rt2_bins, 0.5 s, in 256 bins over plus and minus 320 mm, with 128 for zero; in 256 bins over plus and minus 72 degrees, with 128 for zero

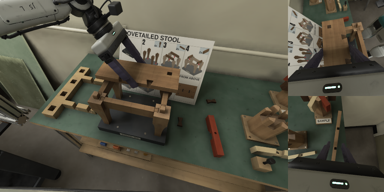R 290 -717 140, 38 -18 -91, -43 -90 0, 48. L 502 35 231, -12 -57 -81, -98 21 0, 104. Base. Head 2 52. Camera 146 2 553, 62 2 -79, 3 -100 0

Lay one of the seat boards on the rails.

0 128 128 128 128 128 128 160 128 128 124 128 128 128 69 128 128 128 128 128
